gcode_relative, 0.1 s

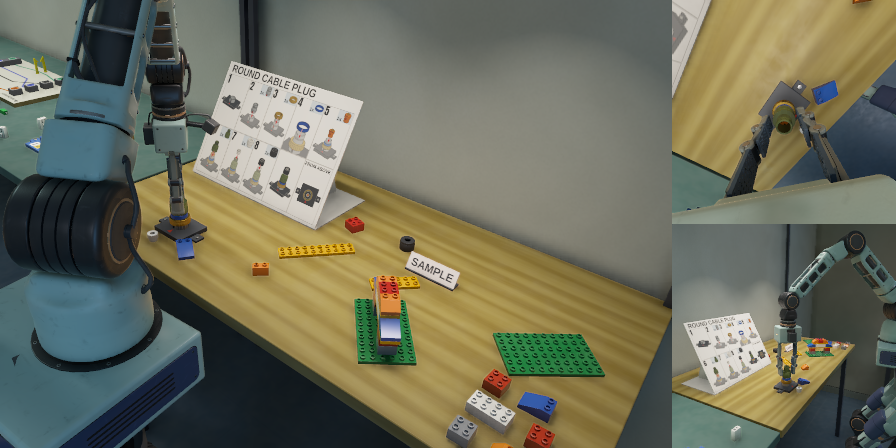R 437 318 80, -1 0 -100, -69 -72 1, 44. Base. Camera -255 -509 661, 73 45 -52, 56 -83 6

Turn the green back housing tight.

G91 G1 X-0.8 Y-0.5 Z0.0 A0.0 B0.0 C-0.6 S28.2
